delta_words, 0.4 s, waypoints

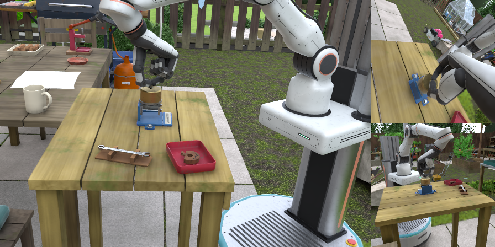R -82 366 1093, -1 100 1, 73 0 68, 0, tips 24 54 155, 26 78 157, 9 64 89, -14 61 79, -31 59 72. Base. Camera 477, 2 40 91, 100 -6 0

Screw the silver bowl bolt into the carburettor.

R down 2 tipnear 1t500498500i499502500m500500500r500500499l501500500 B500500500
